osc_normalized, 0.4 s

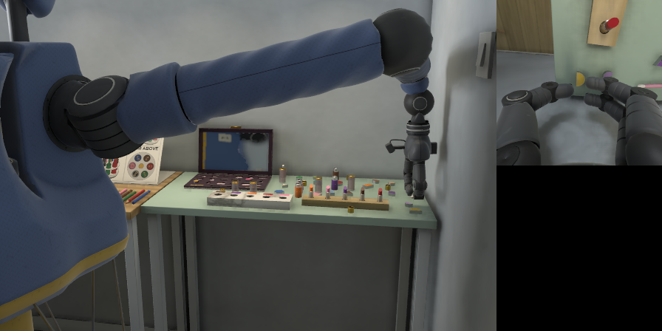R 753 -689 50, 2 -3 -100, 94 35 1, 17, tips 0 -20 158, 15 19 160, -15 19 160. Base. Camera -599 -966 459, 83 51 -24, 52 -86 -1

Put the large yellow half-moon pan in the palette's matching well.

[0.009, -0.002, -0.062, 0.002, 0.003, 0.012, 0.78, 0.000, 0.000, 0.000, 0.000, 0.000, 0.000, 0.000, 0.000, 0.000, 0.000, 0.000, 0.000]
